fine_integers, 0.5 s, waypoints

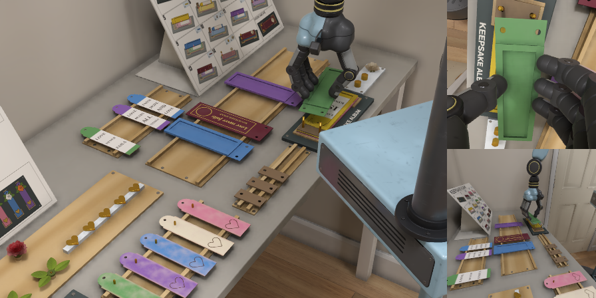R 517 7 81, 0 0 -100, 75 66 0, 33, tips 0 -30 176, 30 26 178, 0 26 178, -30 26 178. Camera -551 719 853, 73 -33 -60, -41 -91 -1
51685,704,8140,12951,28571,7,3274,0,-2994,17606,3034,2616,17822,0,2610,17809,-3034,2604,17803

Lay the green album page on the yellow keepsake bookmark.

49483,1584,7602,15123,27596,28,1772,0,-1890,17239,3034,2020,17659,0,2013,17647,-3034,2005,17642
